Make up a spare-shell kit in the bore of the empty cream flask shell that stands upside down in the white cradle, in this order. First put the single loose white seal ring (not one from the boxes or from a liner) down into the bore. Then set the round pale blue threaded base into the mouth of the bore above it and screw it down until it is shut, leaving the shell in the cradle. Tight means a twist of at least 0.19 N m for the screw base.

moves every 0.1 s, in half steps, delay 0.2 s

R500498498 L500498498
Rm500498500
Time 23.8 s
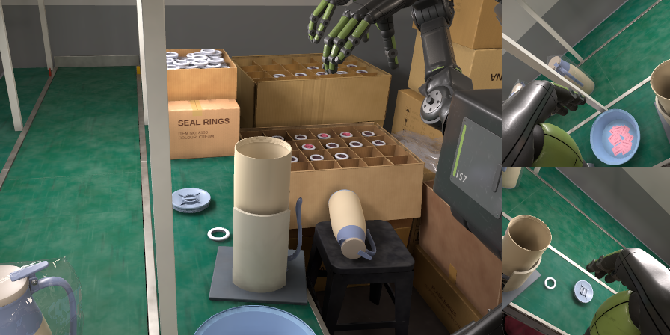C525 R552550537500600501402500479096t515488623i521606624m504606625r487607622l472604602e620542590 L548546461500600500598500520096t515512623i521394624m504394625r487393622l472396602e599520397

Ri498500500m500481499r500489501l500498501
Ri496500500m500456485r500458494l502476507
Ri495500500m502444462r502436467l506446496
Rm502458456r503448447l507438468
Ri498500500m502481468r502475456l504461454
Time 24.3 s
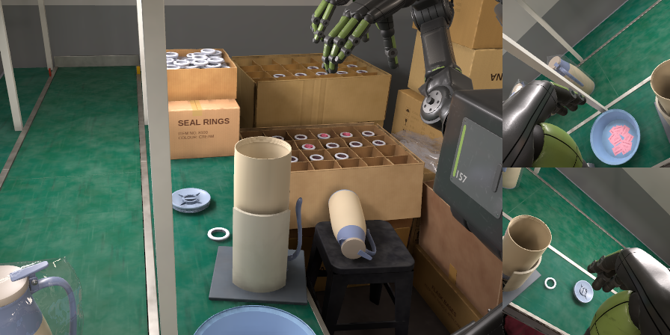C525 R552550537500600500402500479087t515488623i518605624m504573618r487578620l473590608e620542590 L548546461500600500598500520096t515512623i521394624m504394625r487393622l472396602e599520397

Rl502488462
Rm500499494l500500484
Rt500501500i499499500m500500495r500501495l501501494
R498512500t500511501i499489501 L497506495506500501500
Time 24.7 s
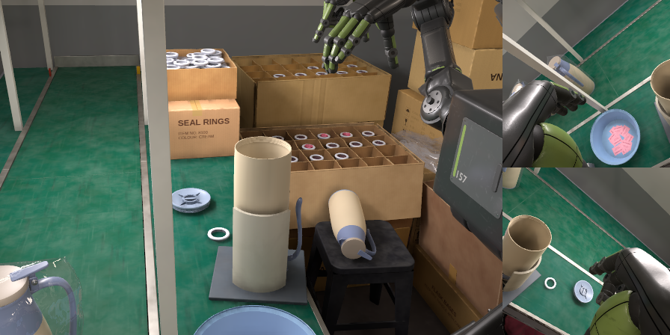C525 R552550537500600501402500479072t515488623i516605624m506543579r490539571l478539563e620542590 L548546461500600500598500520096t515512623i521394624m504394625r487393622l472396602e599520397

R495532503500498500500t500514501 L492518497512500502500
R491556509500496500500t500515501i500485501 L485530495519500505500
R488576514500496500500t500513500i501487500 L481540495525500506500
R487590516500496500500t499513500i500487500 L477546494529498507500
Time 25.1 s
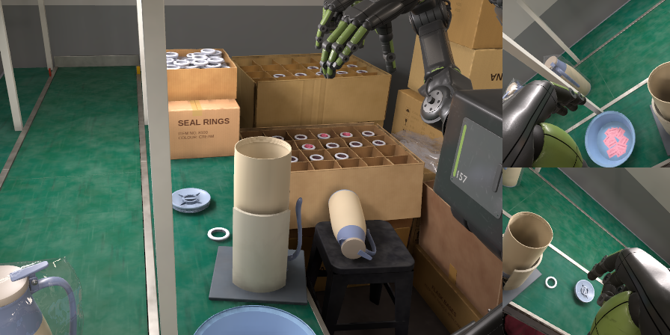C525 R552555538500600501402500478055t515499624i515595625m506543574r490540567l479539559e619545592 L547548462499600506598500520096t515512623i521394624m504394625r487393622l472396602e599521395

R487598518502494500500t500513500i500488500 L474552496533498507500
R488584514t500512500i500488500 L478546496529500507500
R489556506502496500500t500510500i500488500e451586514 L487530496521500505500
R493536505t500509500i500495500e473554506 L493518495514500502500
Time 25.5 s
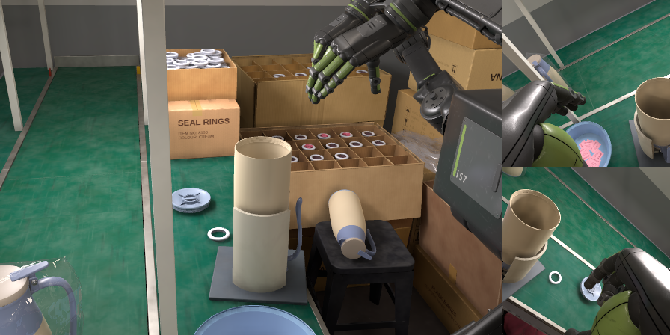C525 R549575543499600500403499475031t515515624i515579625m506543574r490540567l479539559e611564600 L542559462494596528598500520096t515512623i521394624m504394625r487393622l472396602e596528384

R495530503502498498500t500507500i500495500e499526504 L495516495512500502500
R496530501t500503500i500496500e532500505 L494518497512500502500
R495530503500498500500t500500499i500498500e550488504 L494518497512500504500
R491542507t501514496i502485496m500500499r500501498l500500499e558488503 L490524496515498505500
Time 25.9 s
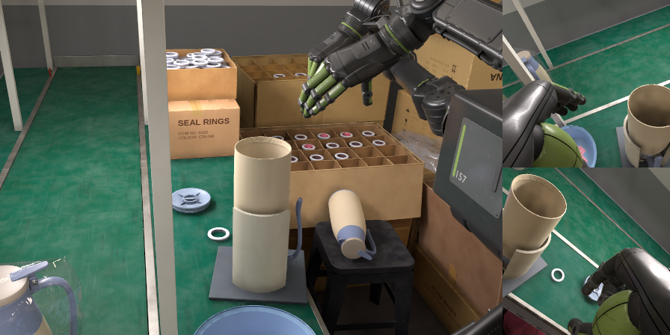C525 R547584544500600500404500473017t515525624i515570625m506543574r490540567l479539559e605578602 L539563462492592539598500520096t515512623i521394624m504394625r487393622l472396602e595533377

R480570509500496500500t500505499i500495499m500501500r500500499l500499500 L482538497523498506500
R470592511500494500500t502515497i502485496m500500498r500500498l500500498 L476552496533500507500e495546459
R460600508500494500500t500493502i499507502m500500501r500500501l500500501 L473558494537500508500
R453598503500496502500 L473560494537498508500
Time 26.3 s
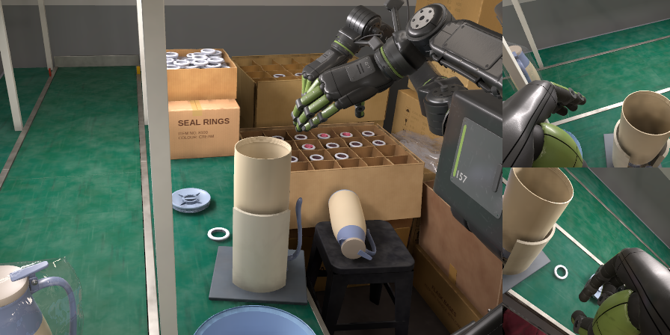C525 R544596546500600501404500471004t515533622i516560624m506544573r490540565l479539559e616575603 L536570463488585551598501521096t515512623i521394624m504394625r487393622l472396602e594539372

R445596499500496502500 L474560496535498508500
R440592496500494500500i499504501 L474558498535498510500
R435588491500494500500 L474560498537498510500
R429584488500494502500 L474560498537500508500
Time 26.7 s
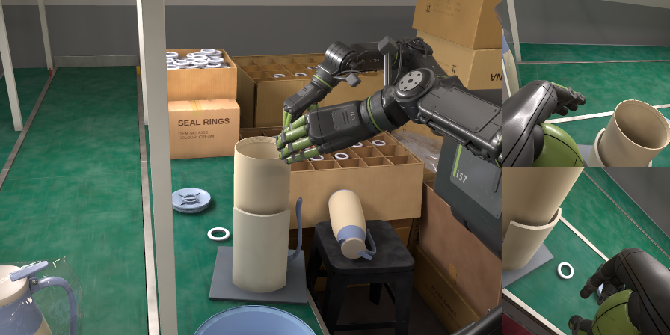C525 R533618548500600500405500468013t515527624i516566625m506543574r490540566l478539560e616575603 L530583463483567572598501522096t515512623i521394624m504394625r487393622l472396602e592552363

R426578484 L474558496537500508500
R422574481502496500500 L474558498537498510500
R420572479502494500500 L476560498537498510500
R424566480 L478556498533500509500
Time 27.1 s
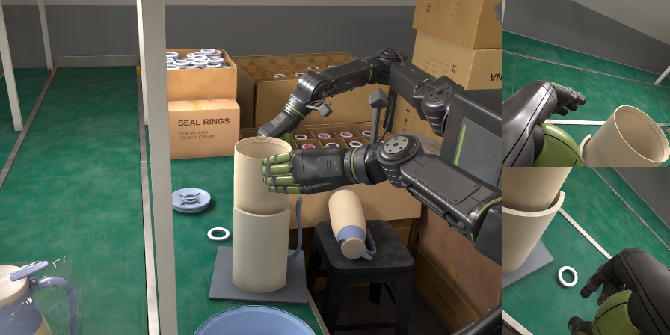C525 R518636546500600500407500464014t515526624i515567626m506543574r490540566l478539560e601582602 L524595463480543588597500522096t515512623i521394624m504394625r487393622l472396602e588573357

R436556484500496502500 L484548499527500506500e513636510
R448544485 L486540502523498506500e522654524
R452540486500498502500 L488538500521498505500e532656538
R450542486500498502500 L486540498523498506500e541640547
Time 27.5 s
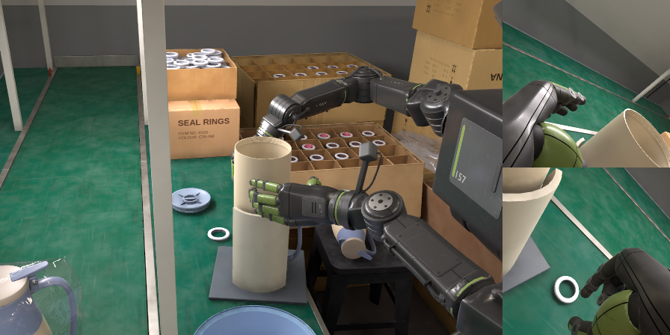C525 R502650542501600500408501460014t515526624i515567626m506543574r490540566l478539560e586595597 L520605464478521595597500522096t515512623i521394624m504394625r487393622l472396602e589601357

R452542486500496500500 L486540498524498504500e540618551
R461532490 L488532498518500503500e531582544
R473522492 L494522499512500502500
L500508500
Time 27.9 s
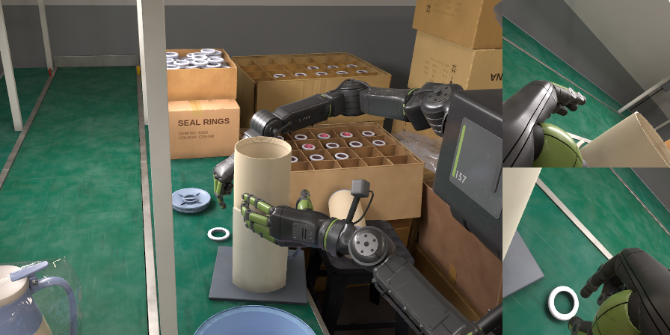C525 R491660540501600500409501458014t515526624i515567626m506543574r490540566l478539560e577603591 L516613464476504597597500524096t515512623i521394624m504394625r487393622l472396602e596630366

R498500498
L502498500502500500500
hold
L502498498
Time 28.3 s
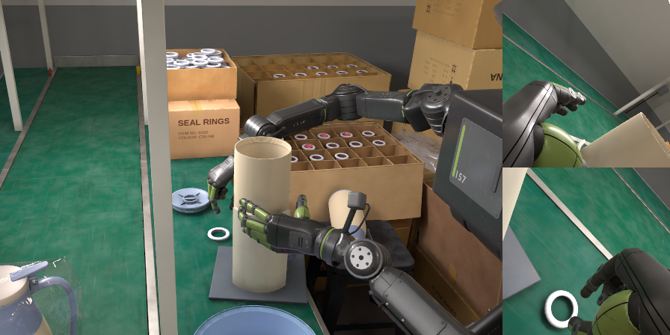C525 R489662539500600500409500458014t515526624i515567626m506543574r490540566l478539560e574605589 L515615464476501597597500524096t515512623i521394624m504394625r487393622l472396602e599637369

R502496498
hold
R504494499 L505496497
R504492499
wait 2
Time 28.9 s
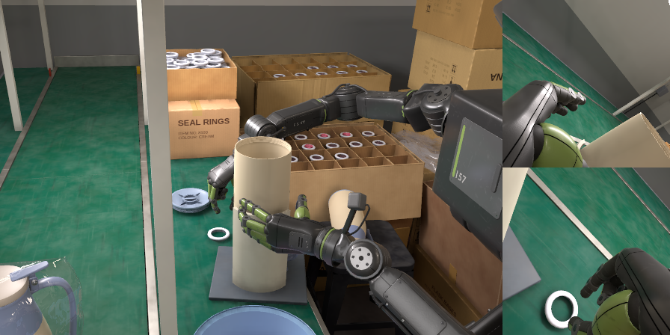C525 R489662539500600500409500458014t515526624i515567626m506543574r490540566l478539560e574605589 L515615464476500597597500524096t515512623i521394624m504394625r487393622l472396602e599637369

hold
R502518500
R504540503
R503552505
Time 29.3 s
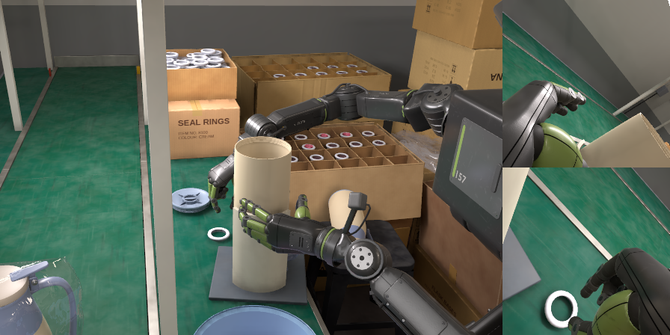C525 R489662539500600500409500458014t515526624i515567626m506543574r490540566l478539560e574605589 L515615464476500597597500524096t515512623i521394624m504394625r487393622l472396602e599637369

R501552504e499510496
R504548503
R502538502
R502532500
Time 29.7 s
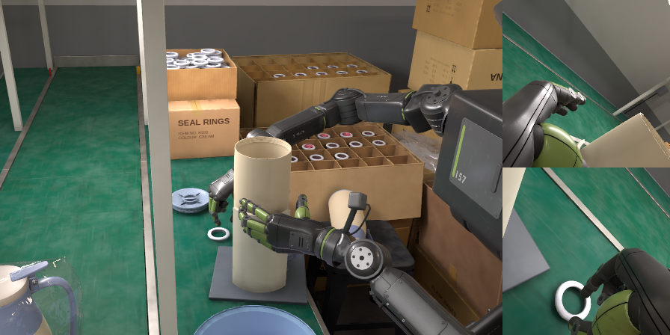C525 R489673540501600500409501458014t515526624i515567626m506543574r490540566l478539560e574608588 L515615464476500597597500524096t515512623i521394624m504394625r487393622l472396602e599637369

R502526498
R502520498
R502512500
R504508501
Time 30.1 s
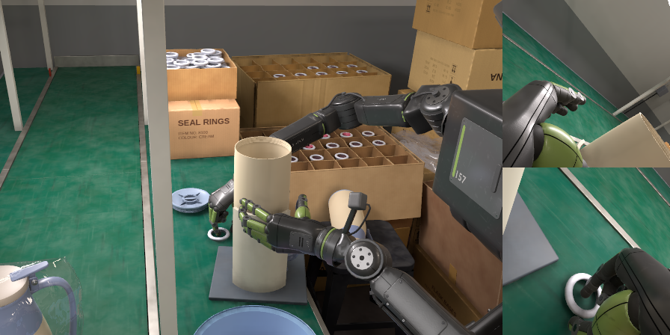C525 R489680541500600500409500458014t515526624i515567626m506543574r490540566l478539560e573610587 L515614464476500597597500524096t515512623i521394624m504394625r487393622l472396602e599637369

R504508501
Ri499502500
Ri499503500
Rt500505500i500497500
R504502501
R504498501
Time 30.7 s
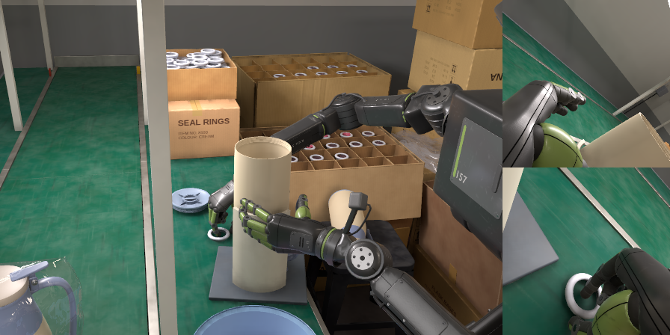C525 R489681541500600500409500458014t515526624i515566625m506543574r490540566l478539560e573611586 L516614464476500597597500524096t515512623i521394624m504394625r487393622l472396602e599637369

R504498501t499504500i500495500 L502498498
R504498501t499504500i500495500
Rt500504500i501495500
Rt500504500i500494500
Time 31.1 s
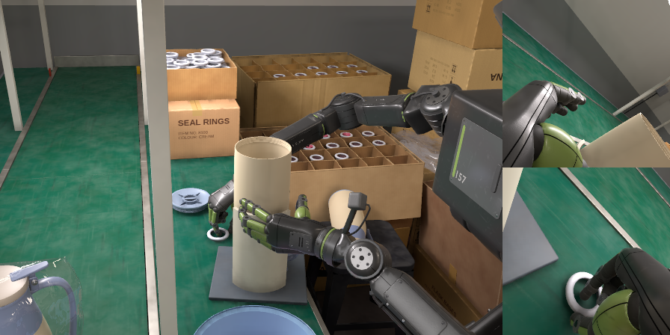C525 R489680541500600500409500458007t515531624i515563626m506543574r490540566l478539560e573611587 L515615464476500597597500524096t515512623i521394624m504394625r487393622l472396602e599637369

Rt500504500i500494500
Rt500504500i500494500
Rt500501500i501496499
Rt501505498i501493497m500500499r500500499l500500499
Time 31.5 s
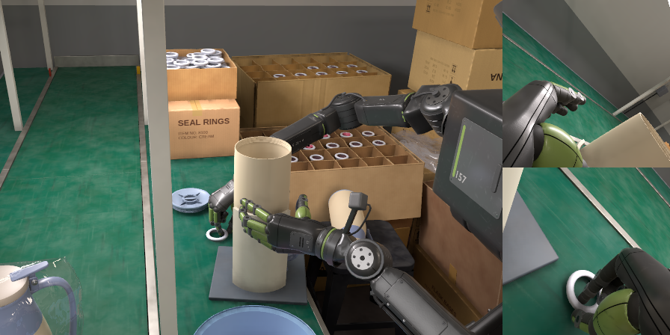C525 R489680541500600500409500458000t515535625i516558626m506543574r490540566l478539560e573610587 L516614464476500597597500524096t515512623i521394624m504394625r487393622l472396602e599637369

Rt501509497i502490496m500500497r500500497l501500497
Rt502512496i502489496
Rm500500497r500500497
Ri502489496m500500497r500500497l501500498
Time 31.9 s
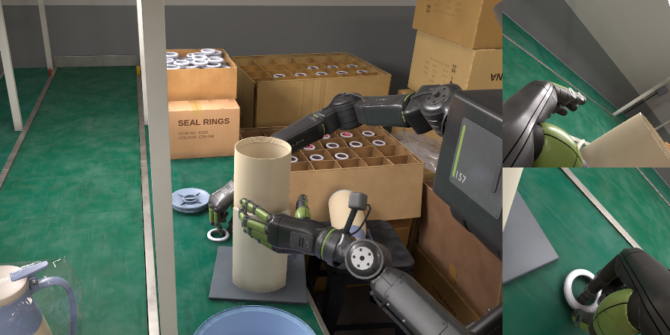C525 R489680541500600500409500458000t515536624i516555625m506544572r490540565l479539558e573610587 L515615464476500597597500524096t515512623i521394624m504394625r487393622l472396602e599637369

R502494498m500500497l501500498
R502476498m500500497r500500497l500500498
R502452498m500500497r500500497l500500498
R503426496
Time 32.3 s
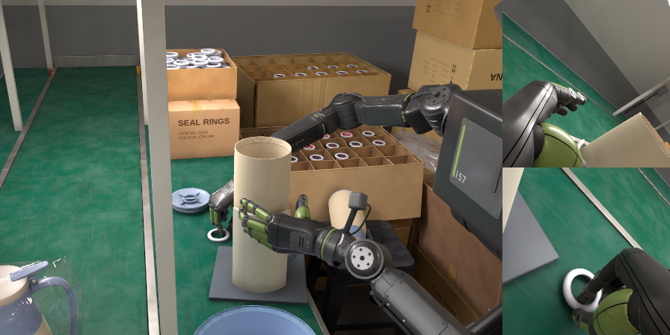C525 R489680541501600500409501458000t515536624i517555625m506544569r490540562l479539555e573610587 L515615464476500597597500524096t515512623i521394624m504394625r487393622l472396602e599637369

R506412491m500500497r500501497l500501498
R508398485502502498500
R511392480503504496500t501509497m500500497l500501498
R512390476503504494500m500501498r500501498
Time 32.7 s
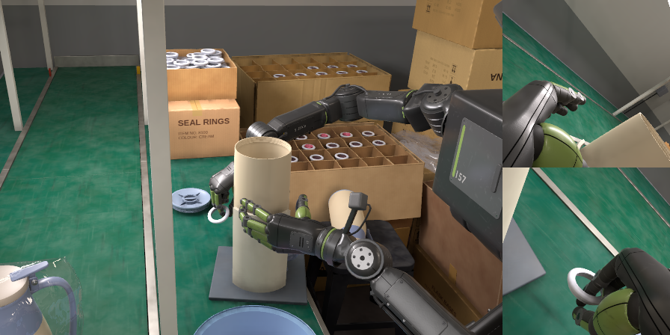C525 R490664540500600500409500459000t516540623i517551624m506544566r490540558l479540553e574605589 L516614464476500597597500524096t515512623i521394624m504394625r487393622l472396602e600637369

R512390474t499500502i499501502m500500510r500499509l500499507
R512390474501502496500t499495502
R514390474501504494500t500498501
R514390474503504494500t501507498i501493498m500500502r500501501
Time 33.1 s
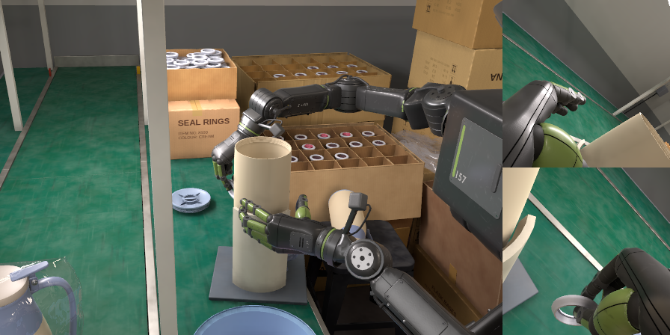C525 R492641534503600501408504461000t515540624i517553626m506543569r490540561l478539555e573600589 L515615464476500597597500524096t515512623i521394624m504394625r487393622l472396602e600637369

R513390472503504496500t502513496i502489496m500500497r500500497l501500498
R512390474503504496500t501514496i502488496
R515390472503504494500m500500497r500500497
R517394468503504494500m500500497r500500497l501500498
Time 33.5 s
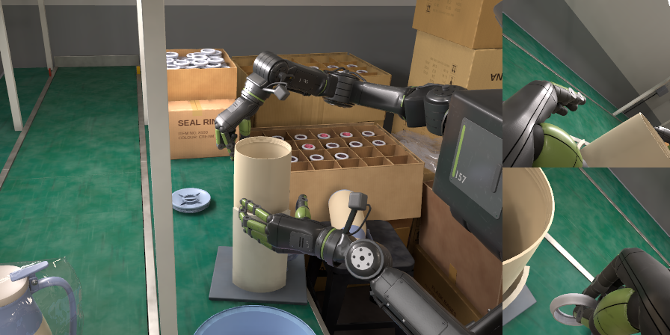C525 R495617529507600502407507464000t515540624i517550625m506544572r490540564l479539558e566595586 L515615464476500597597500524096t515512623i521394624m504394625r487393622l472396602e599637369

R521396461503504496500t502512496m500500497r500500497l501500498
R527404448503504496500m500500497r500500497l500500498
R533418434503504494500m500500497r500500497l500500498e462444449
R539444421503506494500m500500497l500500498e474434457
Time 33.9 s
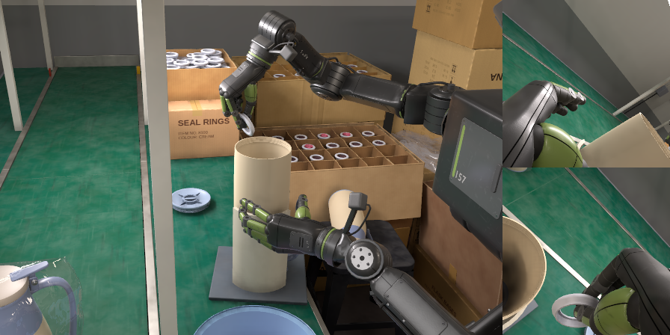C525 R498595521510599503406511467000t514541624i517551625m506544569r491540561l479539555e557587577 L515614464476500597597500524096t515512623i521394624m504394625r487393622l472396602e599637369

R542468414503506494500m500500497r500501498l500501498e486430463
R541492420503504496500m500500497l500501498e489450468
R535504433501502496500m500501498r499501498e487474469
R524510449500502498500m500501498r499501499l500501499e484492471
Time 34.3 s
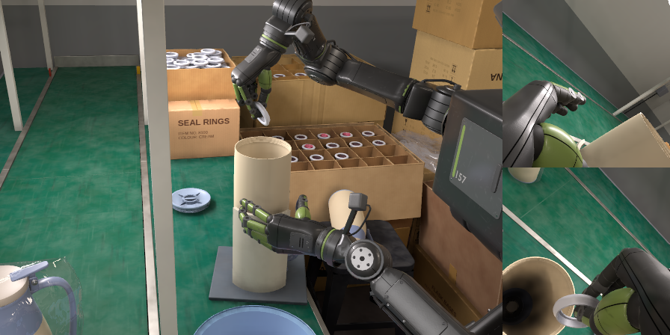C525 R506585504515599505406516470000t514541624i517551625m506544565r491540558l479540553e551573568 L515615464476500597597500524096t515512623i521394624m504394625r487393622l472396602e600637369

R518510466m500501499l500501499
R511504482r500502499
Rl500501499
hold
